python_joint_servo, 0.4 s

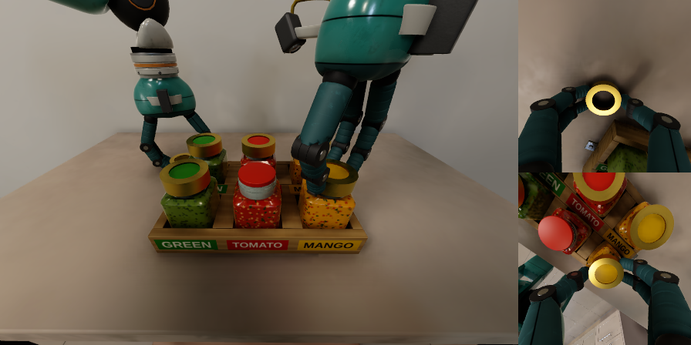R joints 99 51 -84 121 94 -78 136, 348 -76 92, 0 0 -100, 70 -71 0, 39, tips 0 -28 145, 12 28 146, -12 30 146. L joints 90 49 -88 88 -87 74 -11, 501 154 17, -1 0 -100, 38 -93 0, 39, tips 0 28 145, 12 -28 146, -12 -28 146. Torso joints 482. Base. Head 0 35. Camera 196 0 194, 82 0 -57, 0 -100 0
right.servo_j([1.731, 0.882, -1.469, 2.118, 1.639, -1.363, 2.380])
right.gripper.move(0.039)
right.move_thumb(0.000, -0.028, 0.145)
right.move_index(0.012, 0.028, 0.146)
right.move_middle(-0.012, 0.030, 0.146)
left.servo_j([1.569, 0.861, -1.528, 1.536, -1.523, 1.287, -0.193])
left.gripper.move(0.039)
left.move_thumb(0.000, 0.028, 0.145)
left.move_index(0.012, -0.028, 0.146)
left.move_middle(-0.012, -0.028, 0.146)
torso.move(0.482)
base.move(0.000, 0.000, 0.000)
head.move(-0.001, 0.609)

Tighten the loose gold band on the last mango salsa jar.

right.servo_j([1.723, 0.884, -1.462, 2.120, 1.636, -1.368, 2.214])
right.gripper.move(0.041)
right.move_thumb(0.000, -0.030, 0.145)
right.move_index(0.012, 0.030, 0.146)
right.move_middle(-0.012, 0.032, 0.147)
left.servo_j([1.646, 0.906, -1.492, 1.572, -1.456, 1.365, 0.144])
left.gripper.move(0.025)
left.move_thumb(0.000, -0.005, 0.130)
left.move_index(0.012, 0.000, 0.136)
left.move_middle(-0.012, -0.001, 0.136)
